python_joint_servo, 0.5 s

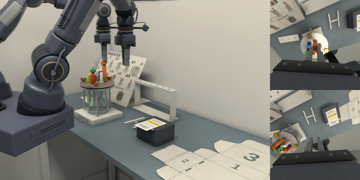R joints 36 17 42 103 -34 70 57, 421 -274 1072, 0 0 -100, -62 -78 0, 14. L joints -35 56 3 59 -19 77 -3, 519 -93 1061, 1 -1 -100, -72 -69 0, 14. Torso joints 568. Base. Camera -599 -899 1290, 84 47 -27, 49 -87 0
right.servo_j([0.621, 0.298, 0.734, 1.793, -0.590, 1.223, 0.998])
right.gripper.move(0.014)
left.servo_j([-0.604, 0.976, 0.053, 1.034, -0.332, 1.348, -0.059])
left.gripper.move(0.014)
torso.move(0.568)
base.move(0.000, 0.000, 0.000)

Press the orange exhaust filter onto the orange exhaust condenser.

right.servo_j([0.621, 0.298, 0.734, 1.794, -0.590, 1.222, 0.999])
left.servo_j([-0.613, 0.942, 0.057, 1.022, -0.324, 1.404, -0.062])
left.gripper.move(0.019)
